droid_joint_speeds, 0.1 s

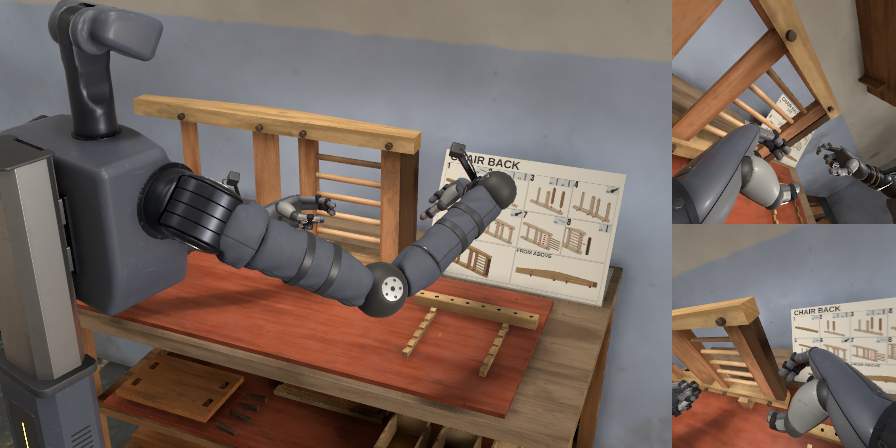R joints 48 33 -9 64 85 -82 2, 645 -268 262, -18 75 -64, 97 26 3, 50, tips 15 14 124, 23 79 125, 6 79 125, -10 40 66, -21 39 60. L joints 12 13 -37 108 6 -21 102, 533 -70 233, 26 -96 -1, -96 -26 0, 40, tips 15 -19 125, 24 -74 126, 7 -74 125, -10 -40 66, -21 -39 59. Torso joints 687. Base. Camera -703 -1148 1000, 69 58 -43, 64 -77 -1

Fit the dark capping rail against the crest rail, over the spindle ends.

done
